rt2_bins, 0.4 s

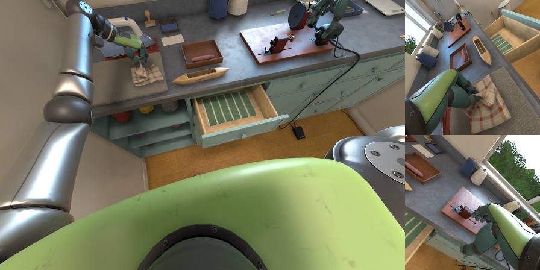R 520 -586 1125, 1 0 -100, 100 0 1, 74, tips 15 2 124, 21 91 125, 4 91 125, -13 92 122, -27 93 108. L 695 89 992, 0 0 -100, -10 100 0, 0, tips 14 -36 126, 21 -49 125, 5 -50 126, -13 -47 122, -27 -49 110. Camera 106 -17 1427, 37 -11 -92, -29 -96 0

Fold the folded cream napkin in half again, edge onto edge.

0 128 128 128 128 128 128 58 128 128 128 128 128 128 128 128 128 128 128 128 128 128 128 129 118 92 128 128 128 255 128 128 128 128 128 128 128 128 128 128 128 128 128 128 128
